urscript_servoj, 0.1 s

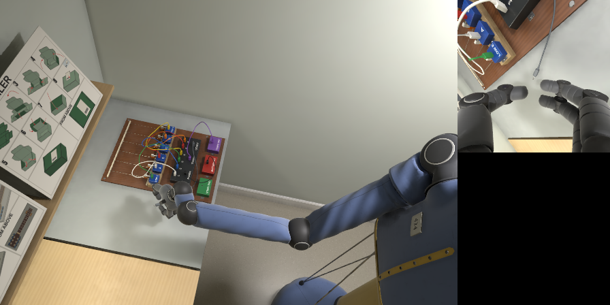R joints 31 -12 1 71 65 -65 156, 957 -218 88, 38 -18 -91, -69 60 -41, 19, tips 0 -22 158, 15 20 160, -15 20 160. Torso joints 935. Base. Camera 726 438 1557, -1 -56 -83, -98 -16 12
servoj([0.5338, -0.2102, 0.0188, 1.2434, 1.1275, -1.1340, 2.7204])
rq_move(223)
set_thumb([0.000, -0.022, 0.158])
set_index([0.015, 0.020, 0.160])
set_middle([-0.015, 0.020, 0.160])
set_torso([0.935])
set_base([0.000, 0.000, 0.0000])

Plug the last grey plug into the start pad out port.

servoj([0.6687, -0.2003, 0.1149, 1.0173, 1.1809, -1.2117, 2.7805])
set_thumb([0.000, -0.022, 0.159])
set_base([0.000, 0.000, 0.0001])
